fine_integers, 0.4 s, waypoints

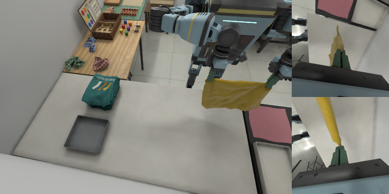R 447 -139 1192, 21 -1 -98, 98 -1 21, 2. L 447 123 1187, 21 -1 -98, 98 0 21, 3. Base. Camera 926 -350 1741, -50 -12 -86, -18 98 -3
44746,-13939,119158,21193,20872,2184,231,44666,12295,118677,21024,21099,2063,294,0,0,0

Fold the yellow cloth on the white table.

44750,-13946,119162,21202,20863,2187,282,44663,12299,118682,21030,21093,2066,473,1833,-2022,-19
